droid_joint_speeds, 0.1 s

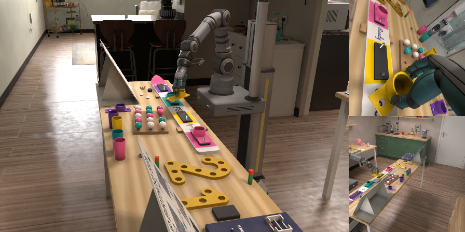R joints -10 4 28 114 7 26 -15, 398 293 108, 1 -1 -100, 69 73 0, 42, tips 13 11 105, 18 66 106, 3 65 105. Torso joints 430. Base. Camera 850 1777 589, -26 -89 -36, -96 27 2

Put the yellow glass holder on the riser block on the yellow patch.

[0.30, 0.76, 0.52, -0.74, 0.12, 0.57, -1.34, 0.66, 0.000, 0.000, 0.000, 0.000, 0.000, 0.000, 0.000, 0.000, 0.000, 0.002, 0.000, 0.000, 0.00]
